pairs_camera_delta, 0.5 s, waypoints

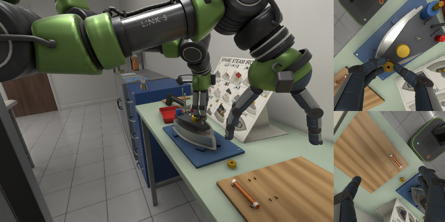R 193 43 336, 8 94 35, -94 -5 33, 126, tips 0 -72 145, 12 71 147, -12 71 146. L 121 9 603, 8 93 35, 41 -35 84, 16, tips 0 17 144, 12 -15 146, -12 -17 147. Base. Camera 344, -8 -93 -35

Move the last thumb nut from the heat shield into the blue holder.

R: position x=+0 y=-1 z=+0 rotation rx=+0.1 ry=-0.2 rz=-0.2 grip=-1 thumb thumb_x=+0 thumb_y=+1 thumb_z=+0 index index_x=+0 index_y=+1 index_z=+0 middle middle_x=+0 middle_y=+0 middle_z=+0 | L: position x=-10 y=+25 z=-65 rotation rx=+1.7 ry=+18.7 rz=+7.1 grip=-14 thumb thumb_x=+0 thumb_y=-6 thumb_z=-2 index index_x=+0 index_y=+5 index_z=-2 middle middle_x=+0 middle_y=+8 middle_z=-3 | base forward=+0 left=+0 turn_left=+0.0
